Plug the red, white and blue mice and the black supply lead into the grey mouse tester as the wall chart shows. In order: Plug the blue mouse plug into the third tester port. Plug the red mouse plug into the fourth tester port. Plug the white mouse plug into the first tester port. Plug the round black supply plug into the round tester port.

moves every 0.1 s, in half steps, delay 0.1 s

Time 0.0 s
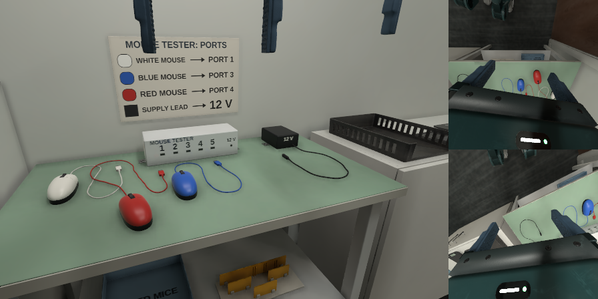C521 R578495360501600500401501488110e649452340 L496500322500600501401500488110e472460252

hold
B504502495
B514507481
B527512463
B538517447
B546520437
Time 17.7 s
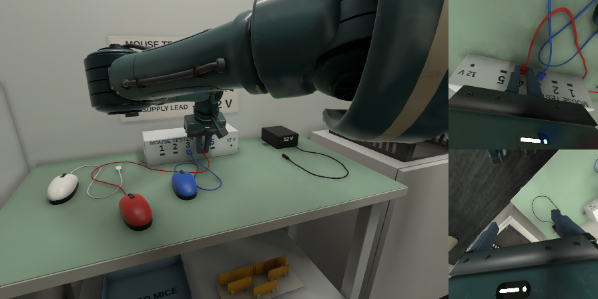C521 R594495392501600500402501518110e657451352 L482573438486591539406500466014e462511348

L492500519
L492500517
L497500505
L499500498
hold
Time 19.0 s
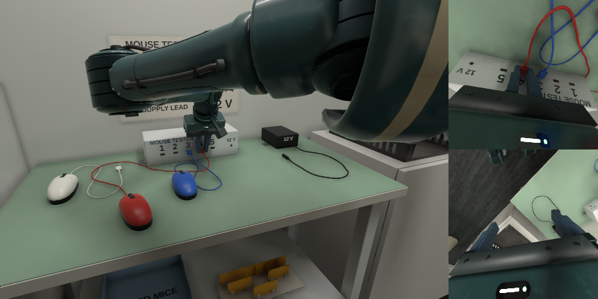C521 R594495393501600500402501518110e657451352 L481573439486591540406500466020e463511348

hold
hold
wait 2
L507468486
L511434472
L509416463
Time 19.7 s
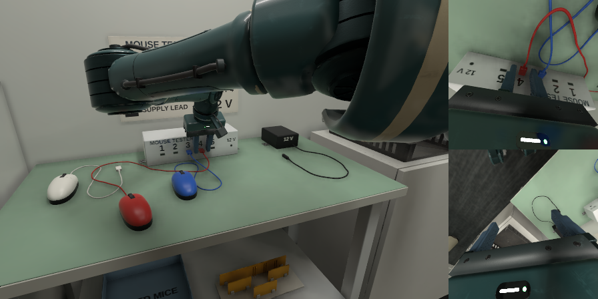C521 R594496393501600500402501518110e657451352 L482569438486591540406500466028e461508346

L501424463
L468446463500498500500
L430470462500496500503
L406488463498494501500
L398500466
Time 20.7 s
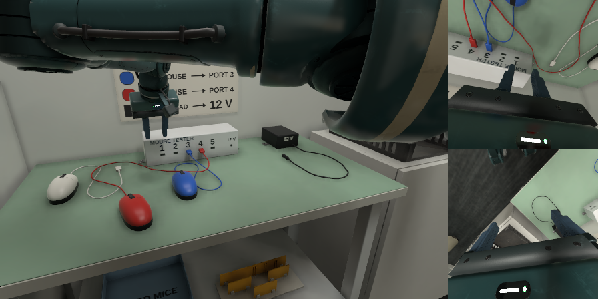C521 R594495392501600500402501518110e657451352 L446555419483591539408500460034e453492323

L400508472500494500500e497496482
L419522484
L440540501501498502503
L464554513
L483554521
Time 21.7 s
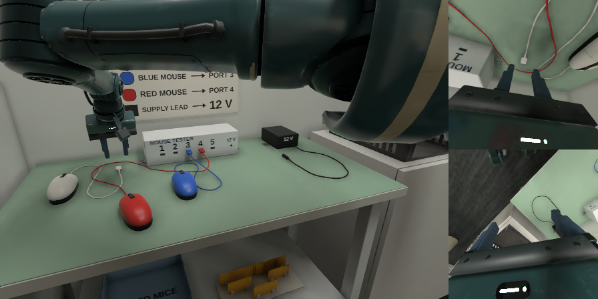C521 R594495392501600500402501518110e657451352 L424567418482591538410500457037e453497327

L500500500
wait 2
L494526510500496500493
L490550517500494500491
L490556519499494498500
L489544515
L493532512
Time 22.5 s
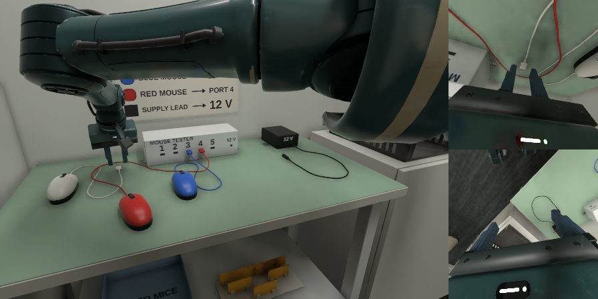C521 R594495393501600500402501518110e657451352 L422576421481591537411501454028e455502334

L494524510501500502500
L498514507
hold
L500502500500500500472
hold
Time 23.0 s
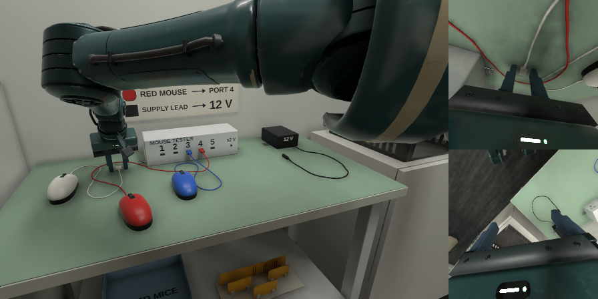C521 R594495392501600500402501518110e657451352 L421581423480591538411500454028e456505336

hold
hold
hold
L501502502
hold
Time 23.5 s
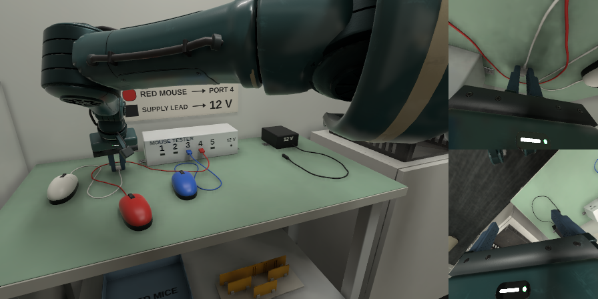C521 R594495392501600500402501518110e657451352 L421581423480591538411500454014e456505336

hold
L508484481
L516466459
L519452446
L525454452
L544464470499504498500
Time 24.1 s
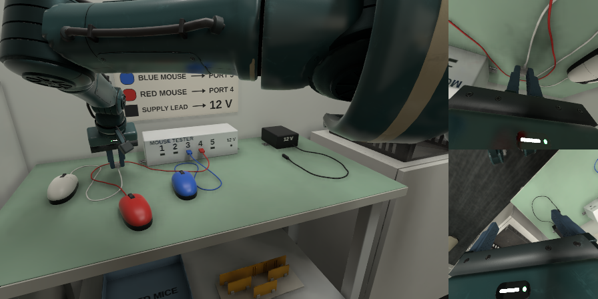C521 R594495392501600500402501518110e657451352 L425572414480590538411500454014e453495325

L565474489499506498500
L584486511500510500500
L589494526500510500500
L594500536499512498500
L588502537500512500500
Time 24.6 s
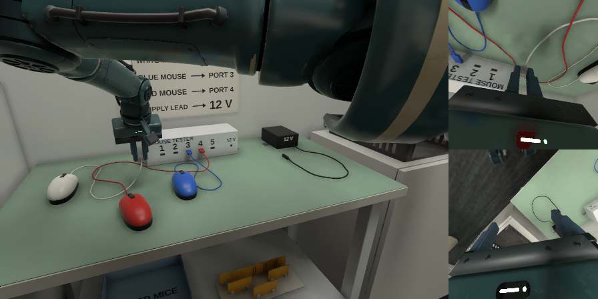C521 R594495393501600500402501518110e657451352 L446569417484591539408500461014e453494324

L565510535500508500500
L537518532500504500500
L514518521
L503512512500502500500
hold
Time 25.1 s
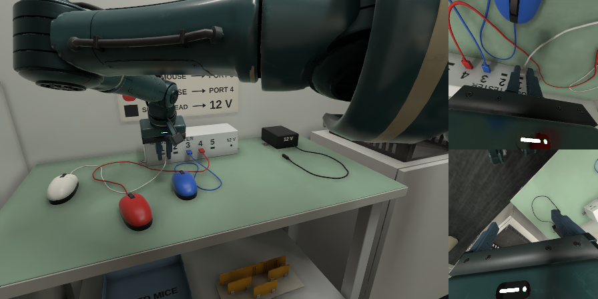C521 R594495393501600500402501518110e657451352 L455572424485591540406500465014e454499331

hold
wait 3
L498500509
L494500516500498500500
L494502518
L494504516
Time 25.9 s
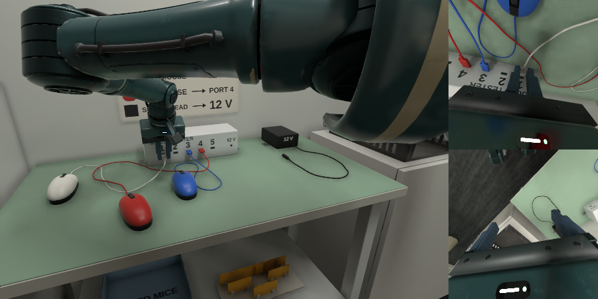C521 R594495393501600500402501518110e657451352 L455572426485591540406500465014e455500332

L494504516
L496500516
L494500516
L492500519
L492502519
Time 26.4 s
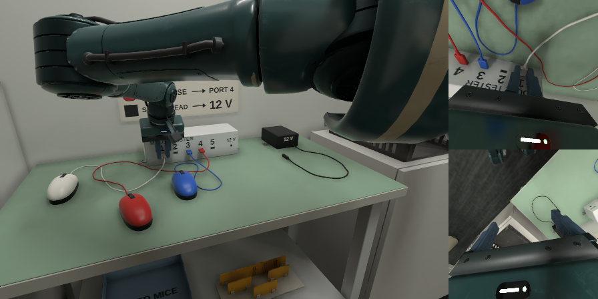C521 R594495392501600500402501518110e657451352 L454573428486591538406500465014e456503335

hold
L497500505
L500502500
L501500498
hold
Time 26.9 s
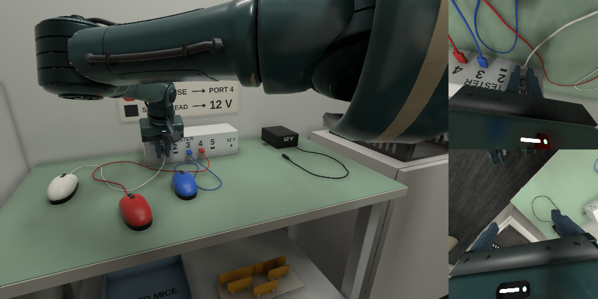C521 R594495393501600500402501518110e657451352 L453573429485591540406500465014e456503335

hold
hold
L502500499500500500514
hold
hold
hold
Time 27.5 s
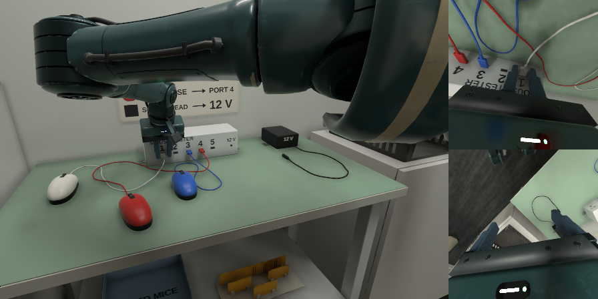C521 R594495392501600500402501518110e657451352 L454573429485591540406500465028e456503335

hold
hold
L511470487
L527444476
L560448484500502500500
L589476500
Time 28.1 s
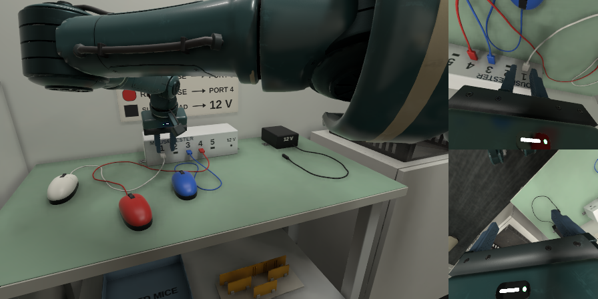C521 R594495392501600500402501518110e657451352 L460565426485590540406500465028e454499331

L606494510
L606500512500502500500
L607500514e518524547
L607500514500502500503e521522550
L607500514
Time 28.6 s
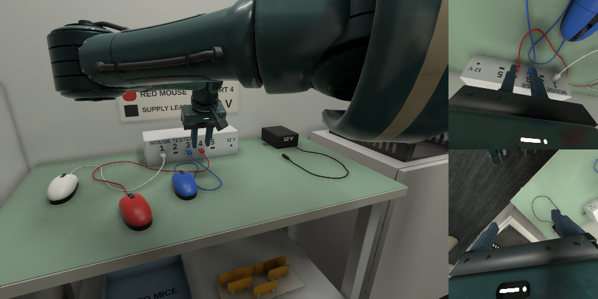C521 R594495392501600500402501518110e657451352 L487564429486590540406500467030e458505342

L607502514499502498500
L607500514499502498500
L605502514500502500500
L605502514500502500500
L607500514500502500500
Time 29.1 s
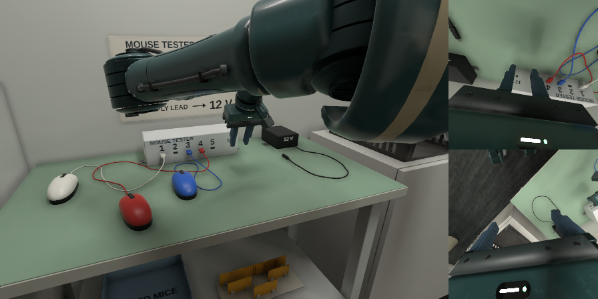C521 R594495393501600500402501518110e657451352 L516564432487591540405500468031e469514357

L606500512500502500500e562520563
L607502514500502500500e565518560
L605500514500502500500e571516558
L601504515500502500500e576518553
L581516516500502500500e564514539
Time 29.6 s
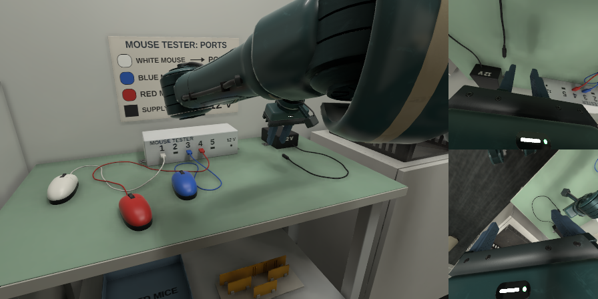C521 R594495393501600500402501518110e657452352 L543565436487591540405500470031e487519373

L554528519e548514525
L524524514e525512510
L508514508
hold
L500504500
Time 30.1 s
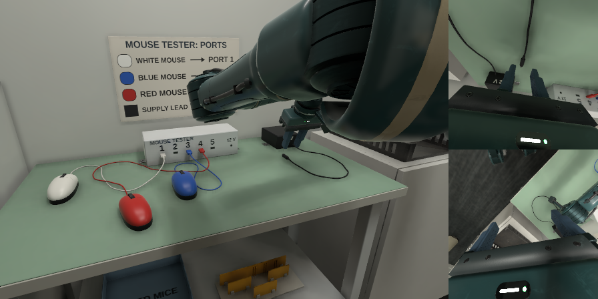C521 R594495392501600500402501518110e657451352 L551569439487591540405500470031e494521376

hold
hold
hold
L497522511500500500495
L495544522500498500493
L496550524
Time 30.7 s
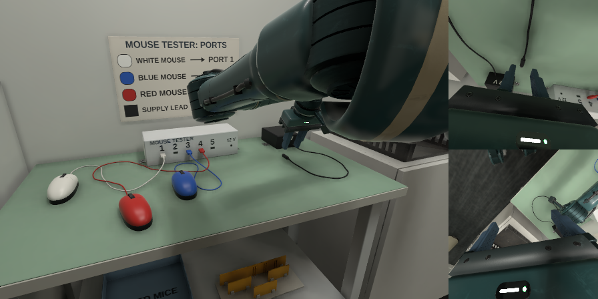C521 R594495392501600500402501518110e657451352 L550572440487591540405500470024e495523376

L495538520
L495530514
L496522509
L500512506
hold
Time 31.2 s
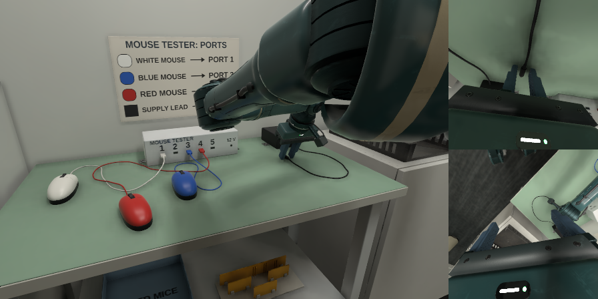C521 R594495392501600500402501518110e657451352 L549581444487591540405500469024e497526376

L499504502500500500475
hold
hold
hold
hold
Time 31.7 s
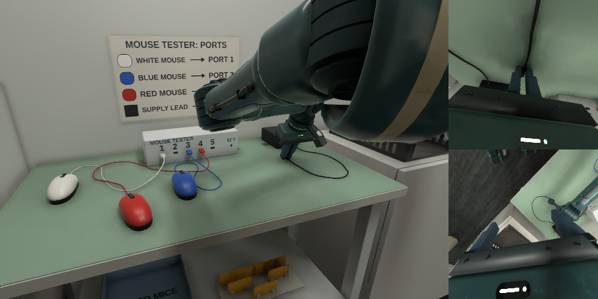C521 R594495392501600500402501518110e657451352 L549581444487591540405500469010e498526376

hold
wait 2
L500476500
L496450501
L477438500
L453450494500498500500e458472488
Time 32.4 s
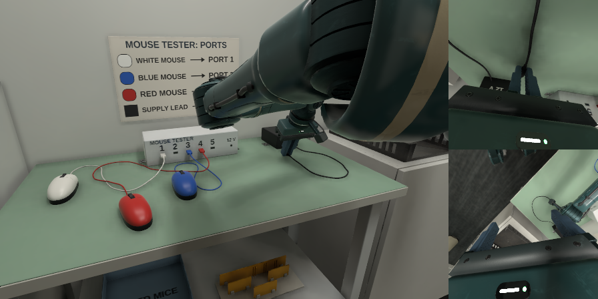C521 R594495393501600500402501518110e657451352 L549576444487591540405500469010e497524376

L427470490500496500500e442472476
L410490488
L404500488500498500500
L402502490500496500500
L402500490
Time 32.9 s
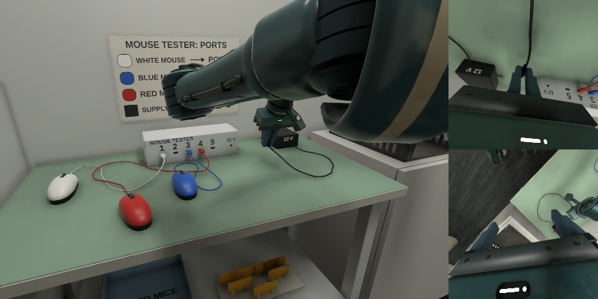C521 R594495392501600500402501518110e657451352 L528569442486590540406500467010e479518367

L407504491500496500500
L428512500
L453518510
L476516512
L492510508
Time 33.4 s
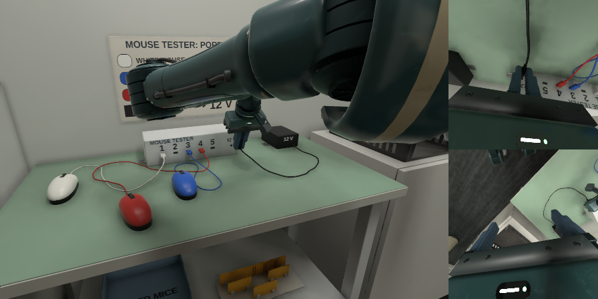C521 R594495393501600500402501518110e657451352 L509572442486591540406500465010e472516360

hold
L500502500
hold
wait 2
L496502509
L492502519
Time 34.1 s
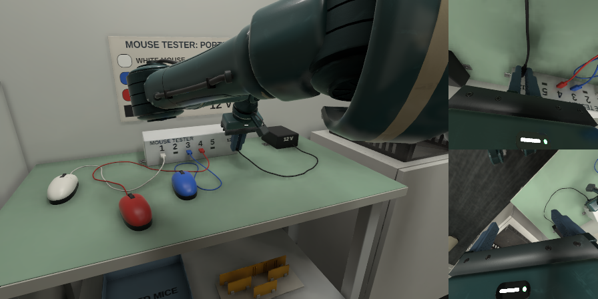C521 R594495392501600500402501518110e657451352 L508573443485590540406500465010e472517360

L493504520
L496504516
L495504514
L494500516
L492500519
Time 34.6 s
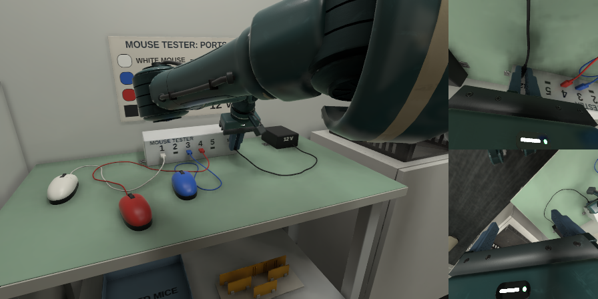C521 R594495392501600500402501518110e657451352 L507574447486591540406500465010e474517362

L492500519
L492500519
L492500519
L497500505
L500500500
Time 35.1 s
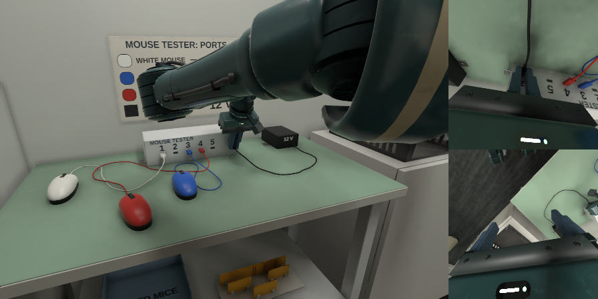C521 R594495392501600500402501518110e657451352 L506574448486591538406500465010e475517363

L499500498
hold
hold
L499500498500500500515
hold
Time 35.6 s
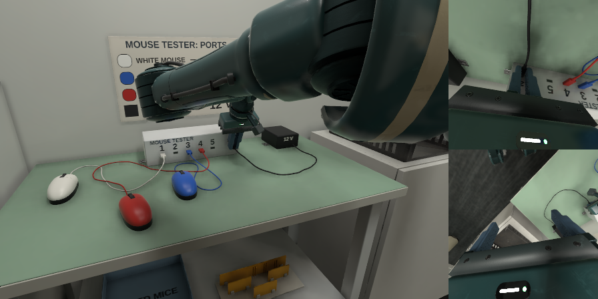C521 R594495393501600500402501518110e657451352 L506574448486590540406500465011e475517362

hold
hold
hold
hold
L504480493
L508460481
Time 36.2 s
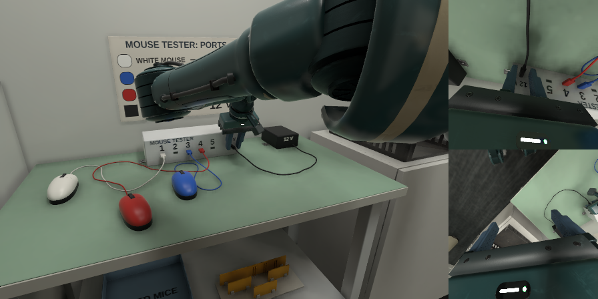C521 R594495393501600500402501518110e657451352 L507572447486591540406500465025e474517362

L514440465e480472489
L517432452
L519424446
L520422443498500501500
L522422443
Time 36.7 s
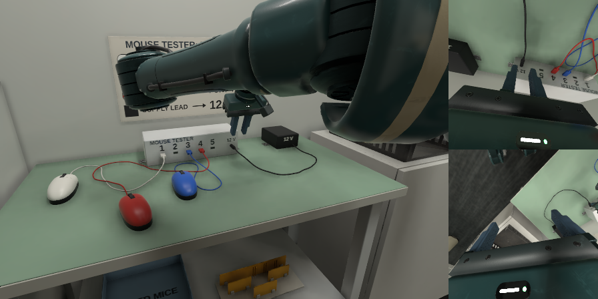C521 R594495392501600500402501518110e657452352 L511554435485590540406500465025e469510358

L521428445
L511456464
L503484487
hold
hold
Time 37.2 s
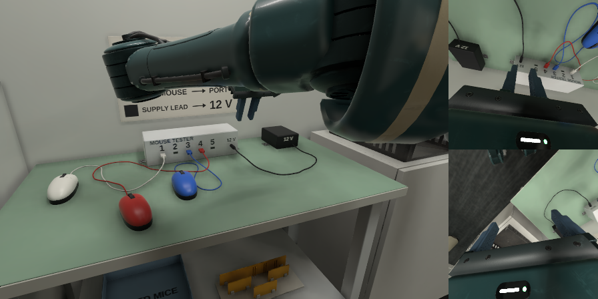C521 R594495393501600500402501518110e657452352 L514544428485591540406500465025e467507356

hold
hold
hold
hold
hold
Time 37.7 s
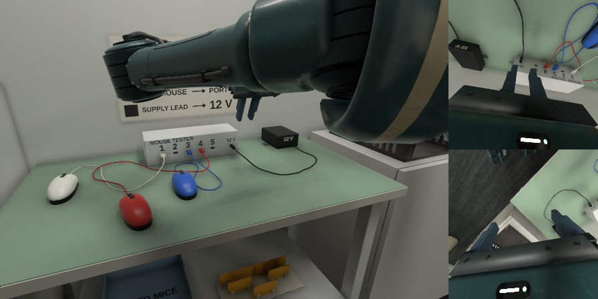C521 R594495393501600500402501518110e657452352 L514544428485591540406500465025e467507356

hold
hold
hold
hold
hold
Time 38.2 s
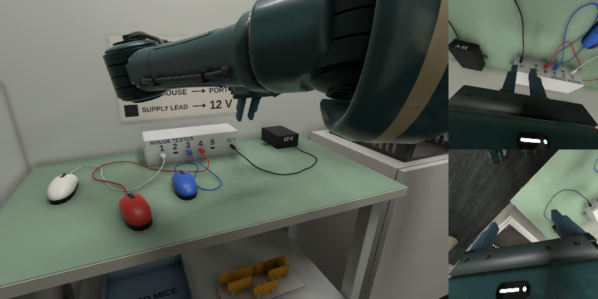C521 R594495392501600500402501518110e657452352 L514544428485591540406500465025e467507356

done
